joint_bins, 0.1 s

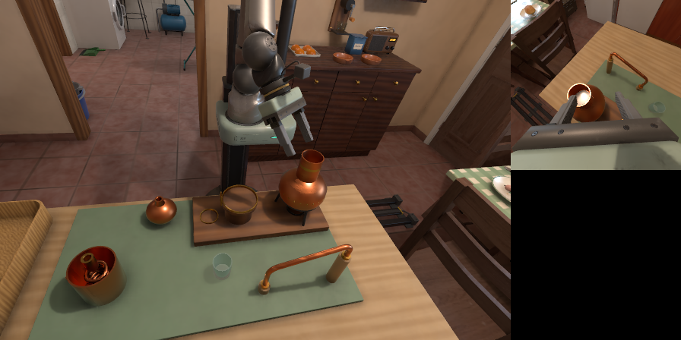R joints 34 1 25 124 53 37 94, 508 34 1088, 51 41 -75, 62 -78 0, 72. Torso joints 502. Camera 959 -204 1429, -72 22 -66, 20 97 11

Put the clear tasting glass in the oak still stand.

130 138 125 123 128 126 121 166 128
